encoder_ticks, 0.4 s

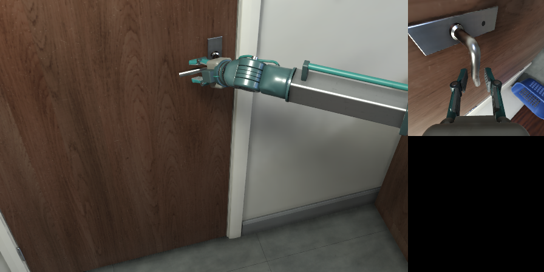R joints 36 88 247 242 -38 -39 -30, 902 -735 1022, 39 -76 -52, -1 56 -83, 36. Torso joints 682. Camera 1182 376 2077, -17 -63 -76, -96 26 0
2461,3051,247,242,1616,1606,1710,36,682

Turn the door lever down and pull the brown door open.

2463,3046,255,250,1614,1612,1713,36,682
